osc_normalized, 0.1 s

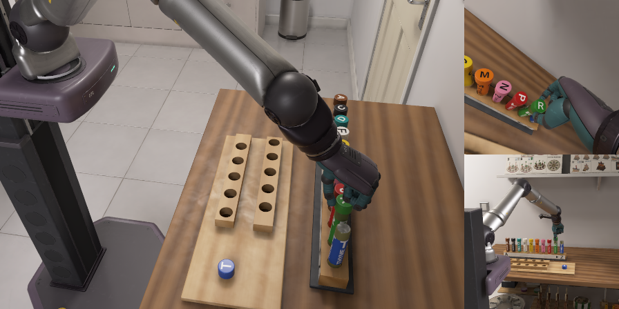R 719 -242 157, 0 0 -100, 100 -2 0, 16, tips 15 25 125, 15 67 126, 6 44 69, -10 41 61, -21 40 56. Base. Camera 613 -753 685, -14 74 -65, 98 18 -1

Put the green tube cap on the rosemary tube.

[0.004, -0.002, -0.029, 0.000, 0.000, 0.000, 0.98, 0.000, 0.000, 0.000, 0.000, 0.000, 0.000, 0.000, 0.000, 0.000, 0.000, 0.000, 0.000, 0.000, 0.000, 0.000, 0.000, 0.000, 0.000]
